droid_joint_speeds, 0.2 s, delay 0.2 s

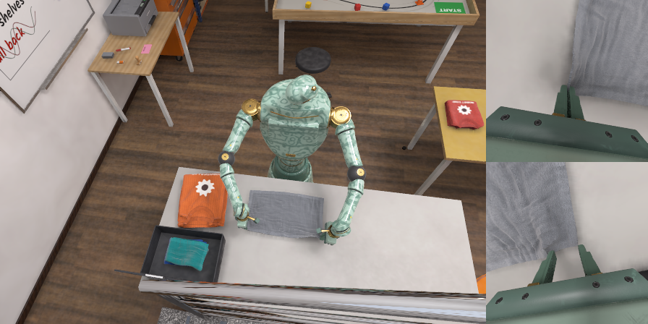R joints 80 22 -91 53 -120 89 -85, 593 -200 53, -3 7 -100, 100 -1 -4, 43. L joints 73 26 -73 44 116 -89 -51, 610 228 60, -1 -33 -94, -100 0 1, 3. Torso joints 346. Base. Camera 1208 56 1766, -51 -18 -85, -19 98 -9

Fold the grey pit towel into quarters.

[-0.09, -0.11, 0.01, -0.25, 0.03, -0.10, -0.10, 0.61, 0.00, 0.01, 0.00, 0.02, 0.00, 0.00, 0.02, 1.00, 0.000, 0.000, 0.000, 0.00]
